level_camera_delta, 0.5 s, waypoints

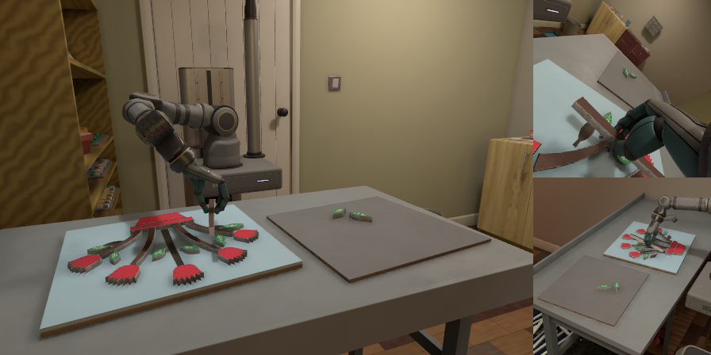R -131 254 730, 1 100 -1, 99 -1 12, 11, tips 13 27 104, 18 50 106, 4 51 105. Base. Camera 329, 0 24 97, 100 2 0

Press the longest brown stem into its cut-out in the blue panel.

R410530451500464501497t500502499i500499499m500500500 B500500500
